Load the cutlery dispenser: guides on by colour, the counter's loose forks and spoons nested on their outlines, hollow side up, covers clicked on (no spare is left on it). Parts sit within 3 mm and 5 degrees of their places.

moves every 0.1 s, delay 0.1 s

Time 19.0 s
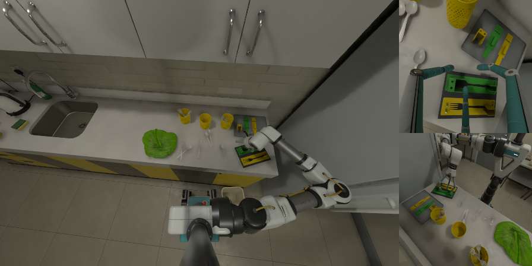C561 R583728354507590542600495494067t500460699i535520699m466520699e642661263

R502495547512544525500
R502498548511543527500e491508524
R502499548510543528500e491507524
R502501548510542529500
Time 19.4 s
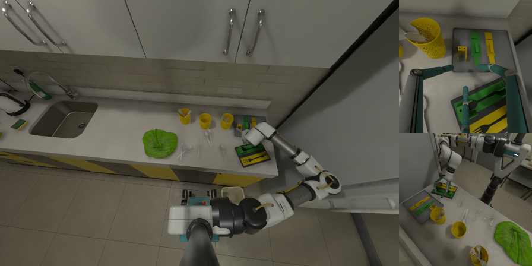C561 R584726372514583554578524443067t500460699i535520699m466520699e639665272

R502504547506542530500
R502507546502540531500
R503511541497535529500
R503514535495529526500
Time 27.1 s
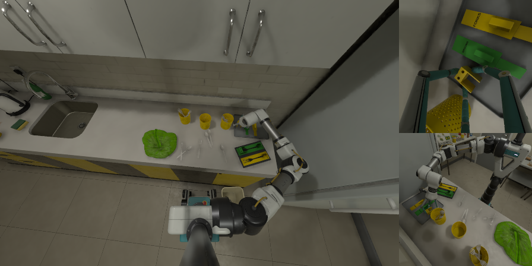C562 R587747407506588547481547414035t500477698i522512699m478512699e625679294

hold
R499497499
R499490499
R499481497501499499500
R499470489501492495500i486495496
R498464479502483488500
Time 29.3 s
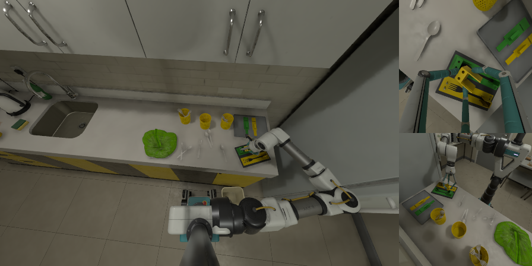C561 R587731342499596527597495522035t500478698i522512699m478512699e644659254

R504509467469491529500
R502514466478495523500i485496496
R501516473487498514500m515496496
R500515484494499506500
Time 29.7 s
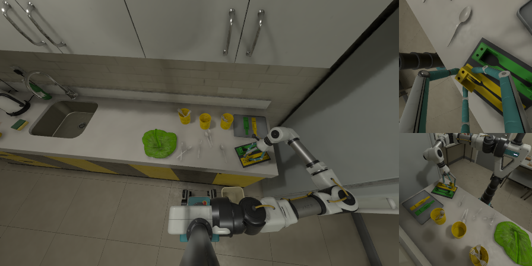C561 R586734326463592485587540529035t500478698i522512699m478512699e643661253

R499510494
R498506498i485497496
hold
hold
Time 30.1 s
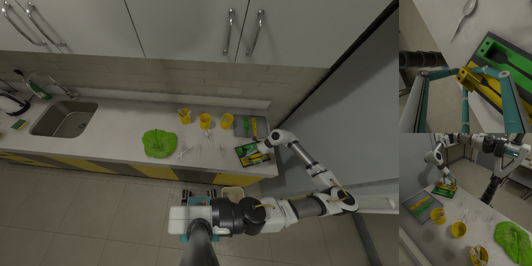C561 R586738323460590482586543528035t500478698i522512699m478513699e643661253

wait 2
R499499499501501499500
R498500499501501498500t500503500
R498501498
R498503499
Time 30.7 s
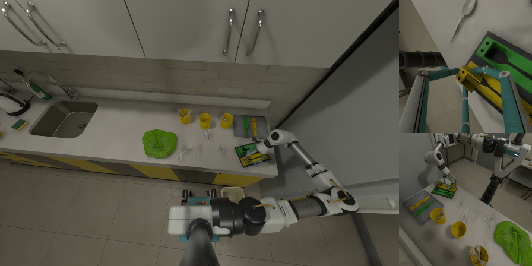C561 R585738323461591483586542528035t500478698i522512699m478513699e643661252

R499504499i484497496
R499505499t500503499m516496496
R499505499
R499505499i485497496m515497496
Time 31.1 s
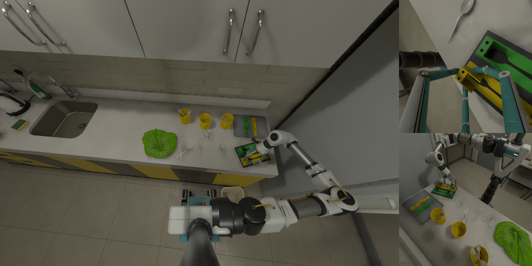C561 R585740323462591483587542528035t500478699i522512699m478513699e643661253

R499505499
R499506499m516496495
R498506499
R498506499
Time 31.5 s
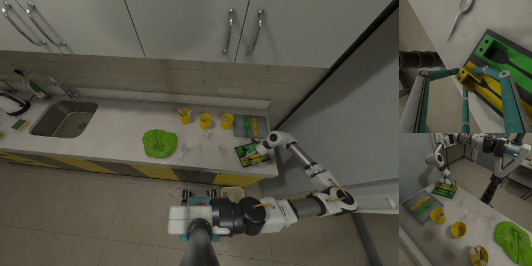C561 R586742323462591483587542528035t500478699i522512699m478513699e643662253

R499505499m515497496
R499504499
R499503499m516497496
R499502499i484497496
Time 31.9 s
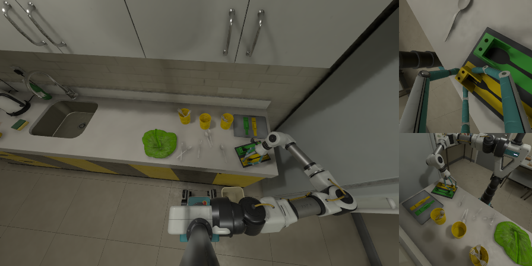C561 R585745323462591483587542528035t500478698i522512699m478513699e643662253

hold
Rm515496496
hold
Ri484498496
hold
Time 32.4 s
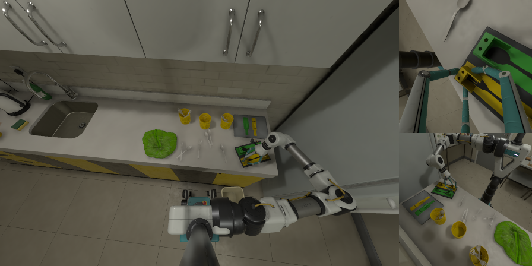C561 R586745323462591483587541528038t500477699i523512699m477513699e643662253

hold
Rt500501500i492499498m508498498
Rt500499500i500499500m500500501
Ri501500500m499500500
Rt500498500i501501500m499501500
Rt500498500i501502500m499502499
Rt500497500i502502500m498502500
Rt500491500i507504500m493504500
Rt500491500i506504500
hold
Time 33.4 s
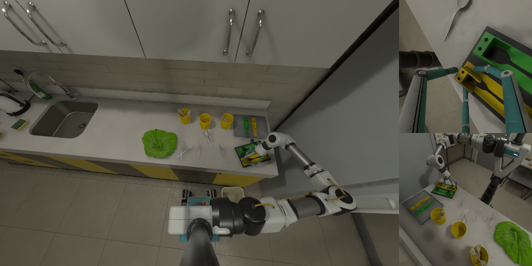C561 R586746323462591483587542528051t500469699i528516699m472516699e643662253

Rt500498501m499501501
hold
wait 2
R499492499
R499483499
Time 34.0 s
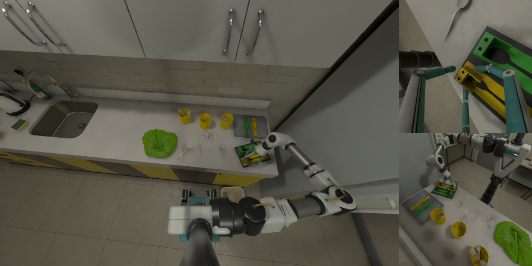C561 R586745323462591483587542528057t500465700i530517699m470518700e643662253

R498470499501502498500
R495462499503506495500
R489464499507516486500
R483472498511527478500
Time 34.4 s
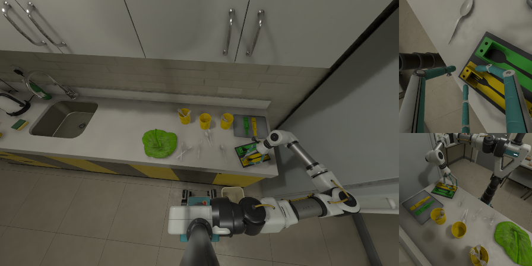C561 R585736324464592487589538525057t500465700i530518699m470518700e643661251

R477481499513537475500
R475486502513544479500
R475490504511549487500
R475492506508552495500
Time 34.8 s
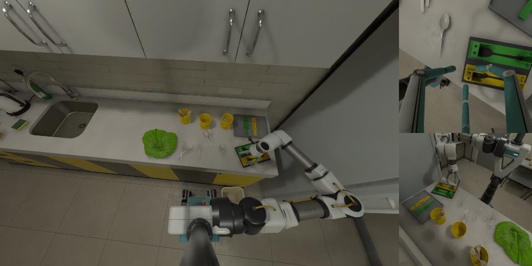C561 R581731325487599507599513494057t500465700i530518699m470518700e644658250

R475494506505553502500
R476495507503553507500e497502521
R476497506502552509500
R476497506502552510500
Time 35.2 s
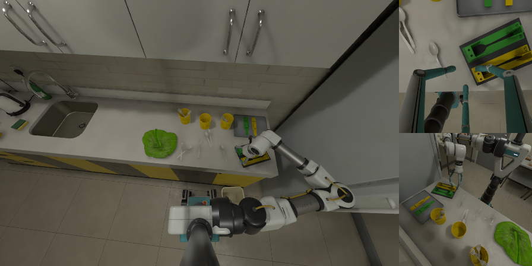C561 R573729329498598520573515433057t500465700i530518699m470518700e643661258

R476499506502552511500
R476500507502552512500
R476501506502552512500
R476501506502552512500
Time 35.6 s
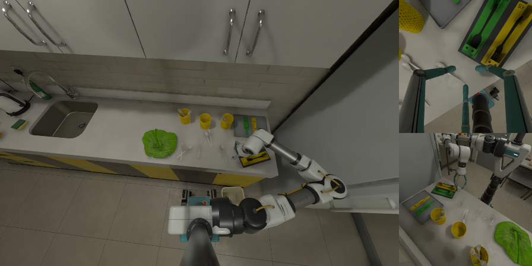C561 R565729331498597523519523404057t500465700i530518699m470518700e641662267

R476502506502552513500e493505520
R476502507502552514500e491506520
R476504507501552514500e492506520
R476506507499551515500
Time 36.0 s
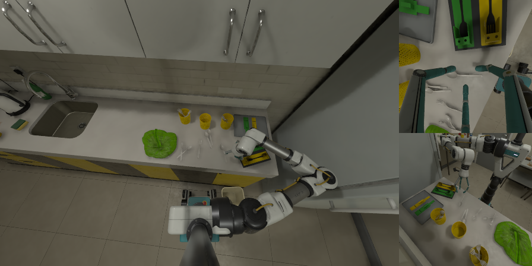C561 R557729334499597526457523413057t500465700i530518699m470518700e638664275

R477508508496551514500
R477510508492550513500
R479514508490546510500
R481519507489539508500
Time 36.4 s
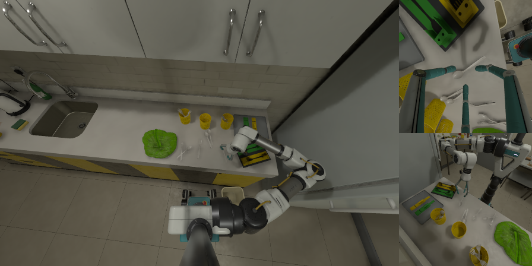C561 R550733337497598522413508452057t500465700i530518699m470518700e633669285

R487519504492526504500
R493517501495514502500
R497511500
R499506499
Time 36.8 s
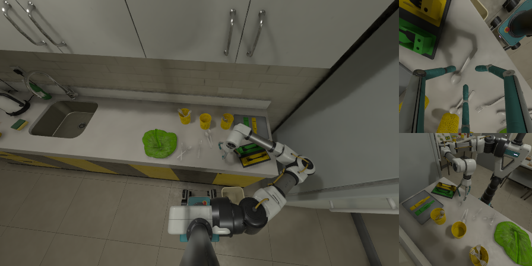C562 R546739338498599513402501479057t500465700i530518699m470518700e628674292

hold
hold
hold
R500505498t500503500i498499501m503498500
R501512497500501500500t500509500i493496501m507495500e505500493
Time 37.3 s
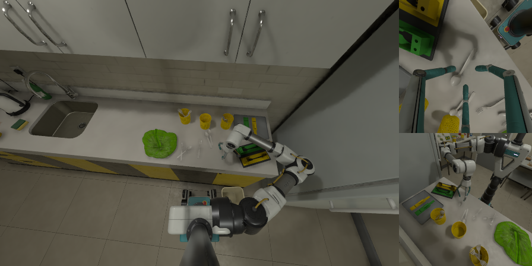C561 R546741338497599513402500480057t500465700i530518699m470518700e628675292

R502520497t500513500i490494500m511493500
R502522498t500513500i489493500m511494500
R501520498500501500500t500506498i492495498m508496498
R500515498t500522492i472484489m527484489
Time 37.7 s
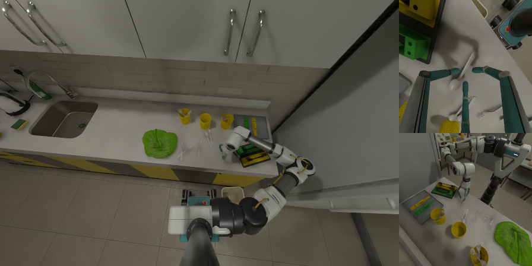C561 R547746337498599513402500481032t500479700i521512700m480511700e628676290

R499509498t500501500i498499500m501499500
Rt500510498i488493496m512493496
Rt500491504i512506505m487506505
Rt500492503i512505504m488505504
